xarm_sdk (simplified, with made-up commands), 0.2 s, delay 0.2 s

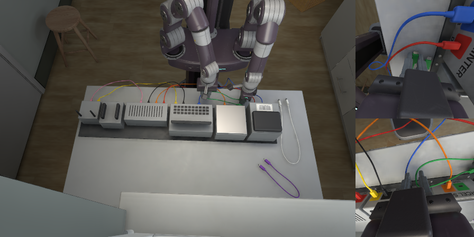R 293 -13 58, 0 1 -100, -3 100 1, 23. L 291 185 12, 0 0 -100, 99 -12 0, 15. Base. Camera 914 -105 1139, -41 -4 -91, -5 100 -2
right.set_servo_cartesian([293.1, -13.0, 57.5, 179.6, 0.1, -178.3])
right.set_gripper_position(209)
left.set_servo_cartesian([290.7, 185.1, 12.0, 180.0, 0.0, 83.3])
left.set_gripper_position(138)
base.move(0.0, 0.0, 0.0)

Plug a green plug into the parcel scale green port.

right.set_servo_cartesian([293.8, -12.9, 62.2, 179.7, 0.0, -181.8])
right.set_gripper_position(250)
left.set_servo_cartesian([290.4, 185.1, 5.6, 180.0, 0.0, 83.3])
left.set_gripper_position(59)
base.move(0.0, -0.1, 0.0)
